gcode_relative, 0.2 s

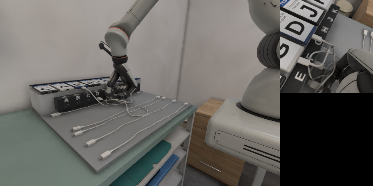R 620 136 41, 22 38 -90, -4 -91 -40, 0, tips 24 60 154, 26 78 157, 9 64 89, -14 61 79, -31 59 72. Base. Camera 123 526 254, 62 -74 -27, -76 -65 5

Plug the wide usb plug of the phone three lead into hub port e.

G91 G1 X3.9 Y-0.3 Z0.1
